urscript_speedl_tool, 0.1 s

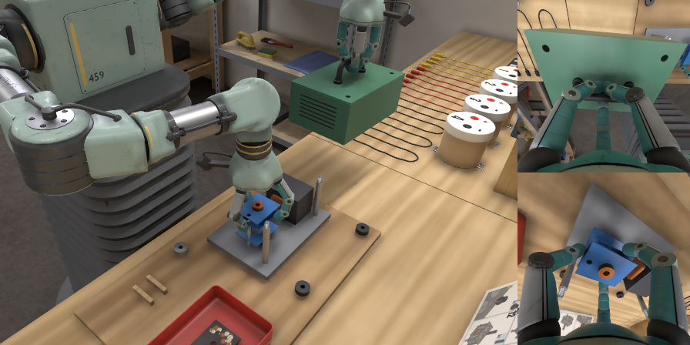R 8 537 589, 4 100 5, 61 -7 79, 62, tips 0 -38 146, 34 20 146, -35 20 146. L 206 338 832, 0 100 0, -16 0 -99, 0, tips 0 4 146, 5 -5 146, -5 -4 147. Base. Camera 632, 1 60 80, 100 -2 0

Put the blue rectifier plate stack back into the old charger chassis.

speedl(in_tool([0.000, -0.002, 0.022, 0.00, 0.00, 0.00]), a=5) # right
rq_move(169) # right
set_thumb([0.000, 0.000, 0.000]) # right
set_index([0.000, 0.000, 0.000]) # right
set_middle([0.000, 0.000, 0.000]) # right
speedl(in_tool([0.000, 0.000, 0.000, 0.00, 0.00, 0.00]), a=5) # left
rq_move(169) # left
set_thumb([0.000, 0.000, 0.000]) # left
set_index([0.000, 0.000, 0.000]) # left
set_middle([0.000, 0.000, 0.000]) # left
set_base([0.000, 0.000, 0.00])
